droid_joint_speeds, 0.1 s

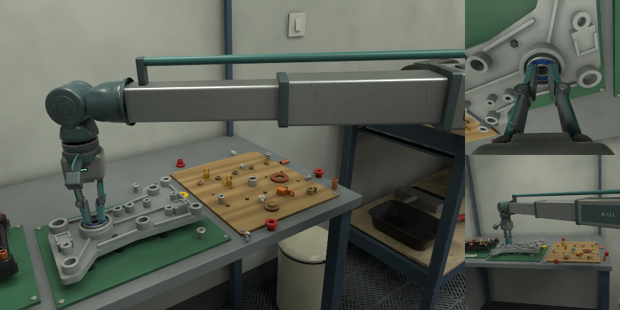R joints 36 89 237 237 0 -89 74, 807 -549 74, 0 0 -100, 94 -33 0, 14. Torso joints 657. Base. Camera 916 139 464, -50 -78 -38, -84 55 -1

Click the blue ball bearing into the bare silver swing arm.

[0.00, -0.04, 0.001, 0.001, 0.00, 0.04, 0.00, 0.85, 0.000, 0.000, 0.000, 0.00]
